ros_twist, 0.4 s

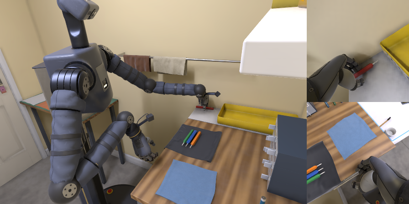R 328 -139 189, 40 60 -70, 14 -79 -60, 30, tips 14 24 124, 21 69 125, 4 70 125, -13 70 122, -28 71 109. L 683 293 159, 7 14 -99, -43 -89 -15, 28, tips 15 -26 125, 21 -69 125, 4 -68 125, -12 -69 122, -27 -71 109. Base. Camera 363 -815 768, -3 90 -44, 100 -1 -8

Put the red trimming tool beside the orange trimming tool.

right_twist: {linear: {x: 0.000, y: 0.000, z: 0.000}, angular: {x: 0.00, y: 0.00, z: 0.00}}
right_gripper: {position: 0.030}
right_thumb: {thumb_x: 0.000, thumb_y: 0.000, thumb_z: 0.000}
right_index: {index_x: 0.000, index_y: 0.000, index_z: 0.000}
right_middle: {middle_x: 0.000, middle_y: 0.000, middle_z: 0.000}
right_ring: {ring_x: 0.000, ring_y: 0.000, ring_z: 0.000}
right_little: {little_x: 0.000, little_y: 0.000, little_z: 0.000}
left_twist: {linear: {x: -0.015, y: -0.025, z: -0.015}, angular: {x: -0.27, y: 0.11, z: 0.00}}
left_gripper: {position: 0.028}
left_thumb: {thumb_x: 0.000, thumb_y: 0.000, thumb_z: 0.000}
left_index: {index_x: 0.000, index_y: 0.000, index_z: 0.000}
left_middle: {middle_x: 0.000, middle_y: 0.000, middle_z: 0.000}
left_ring: {ring_x: 0.000, ring_y: 0.000, ring_z: 0.000}
left_little: {little_x: 0.000, little_y: 0.000, little_z: 0.000}
cmd_vel: {linear: {x: 0.000, y: 0.000}, angular: {z: 0.000}}
